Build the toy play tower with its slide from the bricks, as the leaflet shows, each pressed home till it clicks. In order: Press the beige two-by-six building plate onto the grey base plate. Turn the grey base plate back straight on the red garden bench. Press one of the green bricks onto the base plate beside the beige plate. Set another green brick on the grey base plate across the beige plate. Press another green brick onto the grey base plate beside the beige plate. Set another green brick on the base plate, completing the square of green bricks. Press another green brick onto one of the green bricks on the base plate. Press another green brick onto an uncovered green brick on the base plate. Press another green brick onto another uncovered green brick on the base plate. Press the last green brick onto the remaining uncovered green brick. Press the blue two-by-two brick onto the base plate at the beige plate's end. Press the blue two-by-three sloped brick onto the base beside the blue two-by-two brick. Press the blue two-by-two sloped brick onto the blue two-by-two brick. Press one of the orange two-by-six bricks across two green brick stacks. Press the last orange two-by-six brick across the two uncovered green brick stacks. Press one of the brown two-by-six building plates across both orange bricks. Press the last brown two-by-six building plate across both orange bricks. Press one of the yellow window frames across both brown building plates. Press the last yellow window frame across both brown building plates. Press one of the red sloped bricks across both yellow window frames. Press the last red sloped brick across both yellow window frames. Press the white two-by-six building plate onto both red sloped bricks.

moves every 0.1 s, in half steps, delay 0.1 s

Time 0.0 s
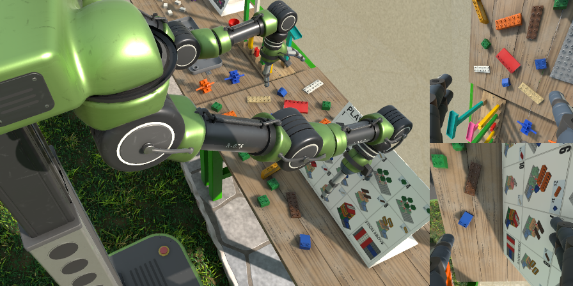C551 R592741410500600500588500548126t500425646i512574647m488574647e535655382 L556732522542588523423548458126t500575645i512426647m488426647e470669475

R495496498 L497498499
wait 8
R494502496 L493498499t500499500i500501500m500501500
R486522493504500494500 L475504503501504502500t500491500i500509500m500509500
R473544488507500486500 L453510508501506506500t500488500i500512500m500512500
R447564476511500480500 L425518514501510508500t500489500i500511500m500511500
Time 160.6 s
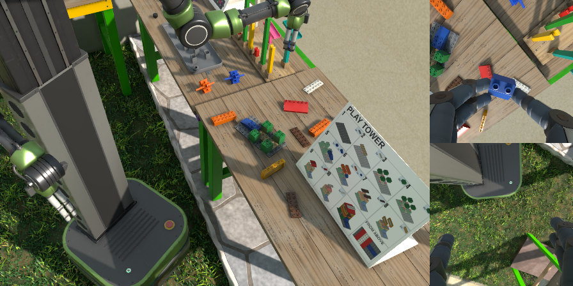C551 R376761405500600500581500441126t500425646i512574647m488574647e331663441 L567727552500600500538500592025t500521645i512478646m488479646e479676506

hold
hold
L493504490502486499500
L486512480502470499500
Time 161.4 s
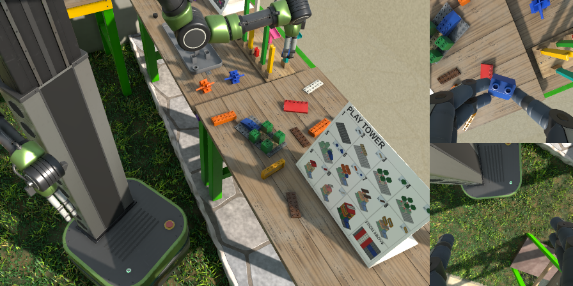C551 R376761405500600500581500441126t500425646i512574647m488574647e331663441 L562733545501600501500499600025t500521645i512478646m488479646e478676503

L463546442501410497500t500490497i500509497m500509497
L463544442502408495500t500488496i500511497m500510497
L461544443503410488500t500487495i500512496m500511496
L462544445503412481500t500489496i500511497m500510497
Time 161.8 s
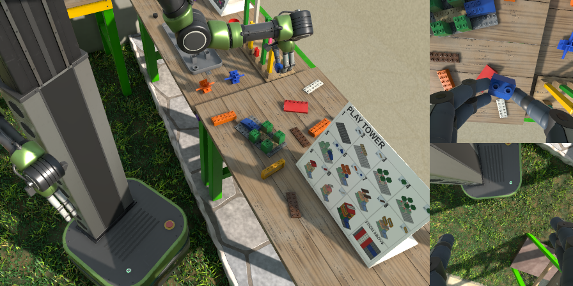C551 R376761405500600500581500441126t500425646i512574647m488574647e331663441 L556742535504600503446499584024t500520644i512478646m488479646e479677501

L460544446501414473500t500491497i500509497m500509497
L459544444499414470500
L461544443494412472500t500492498m500508497
L462544445489412476500
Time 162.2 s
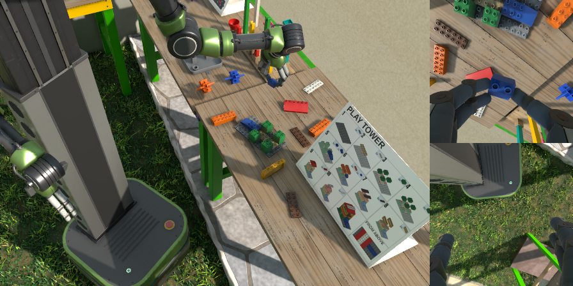C551 R376761405500600500581500441126t500425646i512574647m488574647e331663441 L549750525518598509411512545025t500520644i512478646m488479646e471680498

L462544445484412483500t500490497i500511497m500510497
L462546445482412489500t500488496m500511497
L463546442480410494500t500486495i500512496m500512496
L464546444479410498500
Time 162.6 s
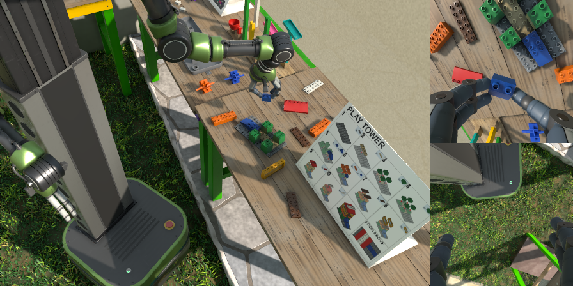C551 R376761405500600500581500441126t500425646i512574647m488574647e331663441 L543758516521597510402522497025t500521645i512478646m488480646e466681497

L466546445483412510500t500487496m500511496
L468546449483416521500t500488496
L474542457488424521500
R500500500 L478540466491434515500
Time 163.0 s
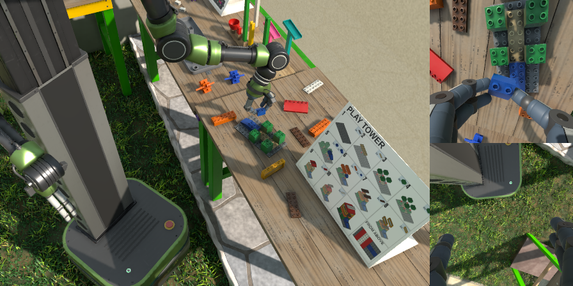C551 R376761405500600500581500441126t500425646i512574647m488574647e331663441 L536767505507599508421510440024t500520644i512478646m488480646e466681497

L486536478496450506500
L490530487497464503500t500493499i500508498m500507498
L493516494498480501500
L497506499t500493498
